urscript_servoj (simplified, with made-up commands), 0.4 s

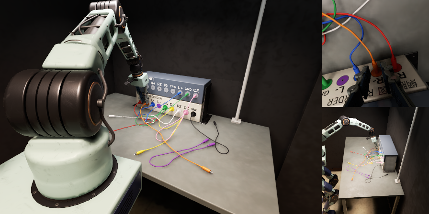R joints -20 60 -7 62 -6 41 33, 739 168 78, 33 -7 -94, 19 98 -1, 26. Torso joints 347. Base. Camera -157 -224 444, 88 28 -39, 31 -95 3
servoj([-0.3573, 1.0398, -0.1195, 1.0824, -0.1073, 0.7234, 0.5673])
rq_move(208)
set_torso([0.347])
set_base([0.000, 0.000, 0.0000])

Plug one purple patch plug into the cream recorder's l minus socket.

servoj([-0.2830, 0.8330, -0.1073, 1.2961, -0.1046, 0.7044, 0.4778])
set_base([0.000, 0.000, -0.0002])
